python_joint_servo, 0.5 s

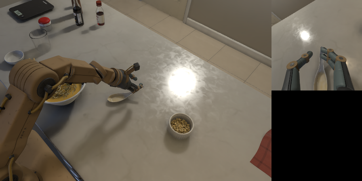R joints -11 43 91 98 -17 32, 567 46 82, 72 -11 -68, -35 -91 -23, 19, tips 0 -17 123, 10 16 124, -10 16 124. Torso joints 493. Camera 165 -312 693, 47 42 -78, 69 -72 3
arm.servo_j([-0.199, 0.744, 1.590, 1.719, -0.291, 0.555])
arm.gripper.move(0.019)
arm.move_thumb(0.000, -0.017, 0.123)
arm.move_index(0.010, 0.016, 0.124)
arm.move_middle(-0.010, 0.016, 0.124)
torso.move(0.493)

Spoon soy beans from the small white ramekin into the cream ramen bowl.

arm.servo_j([0.018, 0.649, 1.631, 1.085, 0.232, 0.846])
torso.move(0.491)
